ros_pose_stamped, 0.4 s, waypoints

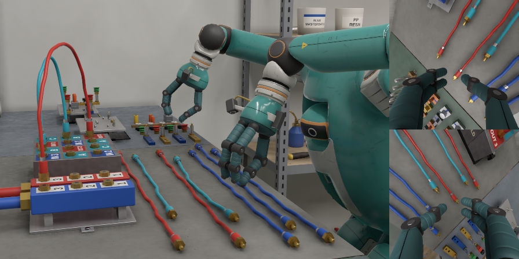R 477 -201 132, 42 -6 -90, 81 -41 41, 26, tips 0 -22 146, 12 21 146, -12 21 147. L 434 367 116, 41 18 -89, -68 -59 -43, 26, tips 0 22 146, 12 -21 147, -12 -21 147. Base. Camera 661 1282 395, -15 -97 -20, -99 16 0
right_pose: {position: {x: 0.4766, y: -0.2015, z: 0.1316}, orientation: {x: 0.823, y: 0.524, z: 0.167, w: 0.143}}
right_gripper: {position: 0.0262}
right_thumb: {thumb_x: 0.0000, thumb_y: -0.0223, thumb_z: 0.1457}
right_index: {index_x: 0.0115, index_y: 0.0211, index_z: 0.1464}
right_middle: {middle_x: -0.0115, middle_y: 0.0210, middle_z: 0.1465}
left_pose: {position: {x: 0.4341, y: 0.3667, z: 0.1162}, orientation: {x: -0.877, y: 0.421, z: -0.153, w: 0.173}}
left_gripper: {position: 0.0259}
left_thumb: {thumb_x: 0.0000, thumb_y: 0.0218, thumb_z: 0.1455}
left_index: {index_x: 0.0115, index_y: -0.0213, index_z: 0.1468}
left_middle: {middle_x: -0.0115, middle_y: -0.0211, middle_z: 0.1469}
base: {forward: 0.0000, left: 0.0000, turn_left: 0.000}

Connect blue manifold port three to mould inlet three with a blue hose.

right_pose: {position: {x: 0.4433, y: -0.2111, z: 0.0958}, orientation: {x: 0.725, y: 0.677, z: 0.043, w: 0.114}}
right_gripper: {position: 0.0263}
right_index: {index_x: 0.0115, index_y: 0.0212, index_z: 0.1464}
right_middle: {middle_x: -0.0115, middle_y: 0.0211, middle_z: 0.1465}
left_pose: {position: {x: 0.3749, y: 0.3972, z: 0.0852}, orientation: {x: -0.809, y: 0.574, z: -0.029, w: 0.122}}
left_gripper: {position: 0.0260}
left_thumb: {thumb_x: 0.0000, thumb_y: 0.0219, thumb_z: 0.1455}
left_index: {index_x: 0.0115, index_y: -0.0214, index_z: 0.1468}
left_middle: {middle_x: -0.0115, middle_y: -0.0212, middle_z: 0.1468}
base: {forward: 0.0000, left: -0.0001, turn_left: 0.000}
